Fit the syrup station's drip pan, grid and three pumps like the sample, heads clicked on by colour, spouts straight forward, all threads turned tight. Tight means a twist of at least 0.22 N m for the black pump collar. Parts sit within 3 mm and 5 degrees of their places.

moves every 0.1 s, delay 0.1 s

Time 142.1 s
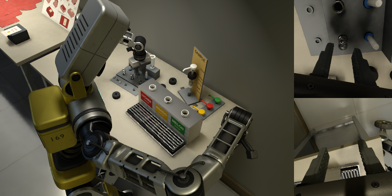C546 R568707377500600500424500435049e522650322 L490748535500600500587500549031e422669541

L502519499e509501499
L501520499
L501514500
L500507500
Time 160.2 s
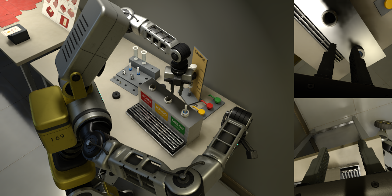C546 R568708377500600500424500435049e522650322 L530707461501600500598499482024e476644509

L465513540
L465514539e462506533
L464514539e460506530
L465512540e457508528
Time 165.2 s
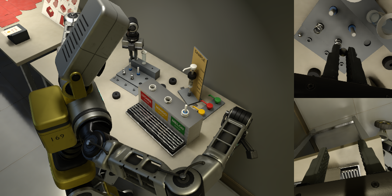C546 R568707377500600500424500435049e522650322 L482731555500600500598500482012e412667541

L520489516
L521496517
L519499515
L514500511
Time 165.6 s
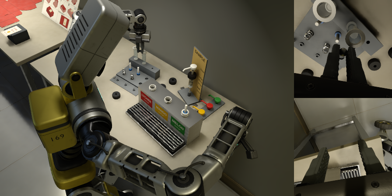C546 R568707377500600500424500435049e522650322 L492725563500600500598500482012e423665541

L507500506
L503500502
hold
hold
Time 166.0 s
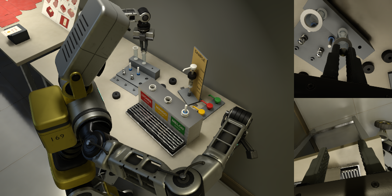C546 R568707377500600500424500435049e522650322 L496725566500600500598500482012e428664541

hold
L499504501
L499507501
L499507500500500501500
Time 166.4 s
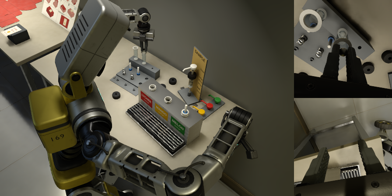C546 R568707377500600500424500435049e522650322 L495726566500600500598500482012e428665541

L500504500
L500502500
L500502500500500500508
hold
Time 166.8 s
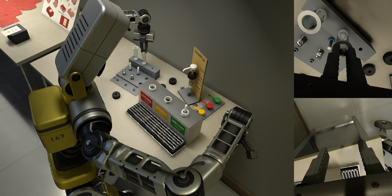C546 R568707377500600500424500435049e522650322 L495728566499600500598501482012e428665541

hold
hold
L500498500
L498491498
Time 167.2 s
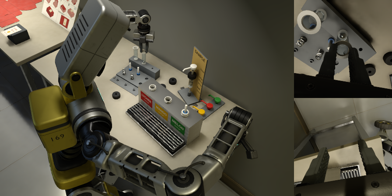C546 R568707377500600500424500435049e522650322 L495728566499600500598501482020e428665541

L496486495500500500511
L489491488
L483502480
L478517475
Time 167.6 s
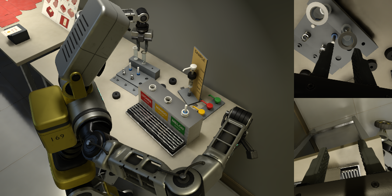C546 R568707377500600500424500435049e522650322 L492725562499600500598501482031e425665541

L477530474
L478537475
L481538478
L485533482
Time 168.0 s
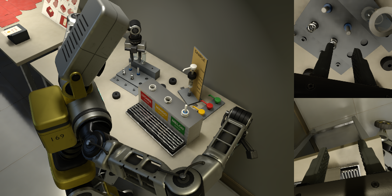C546 R568707377500600500424500435049e522650322 L483737552500600500598501482031e414668541

L488526485
L491518490
L494511494
L498505497
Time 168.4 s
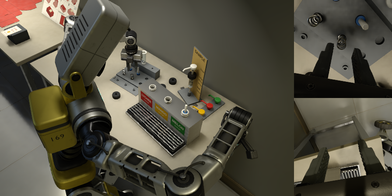C546 R568707377500600500424500435049e522650322 L478747546499600500598501482031e410671541

hold
L500500500
hold
L500501501
L500509500500500499500
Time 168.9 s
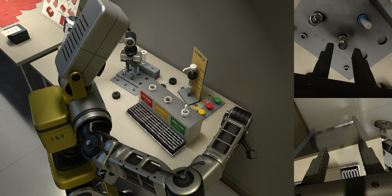C546 R568707377500600500424500435049e522650322 L478748546499600500598501482031e410671541

L501518499
L500519499
L500514500
L500508500
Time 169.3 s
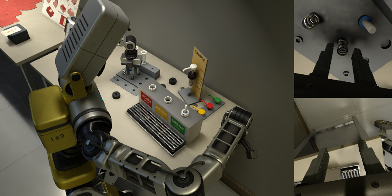C546 R568707377500600500424500435049e522650322 L478755545500600500598500482031e411672541

hold
hold
L500500500500500500483
hold
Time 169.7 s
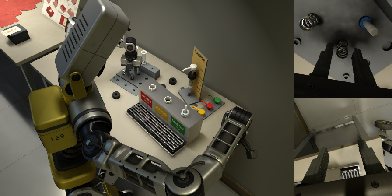C546 R568707377500600500424500435049e522650322 L478756545500600500598500482030e412673541

hold
hold
L500498500500500500496
L501489501
L502477503500501500500
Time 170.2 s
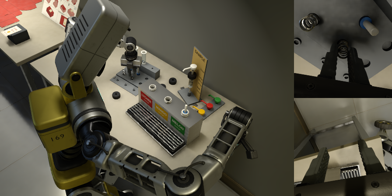C546 R568707377500600500424500435049e522650322 L478756545500600500598500482017e411673541

L506464507500502500500
L510455512500503500500
L515451517500504500500e509488500
L518452521500505500500e516486501
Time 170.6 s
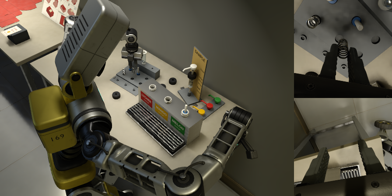C546 R568707377500600500424500435049e522650322 L480742548500600500598500479017e410671541

L520455523500506500500
L521460524500506500500
L521470525500506500500
L520481524500506500500
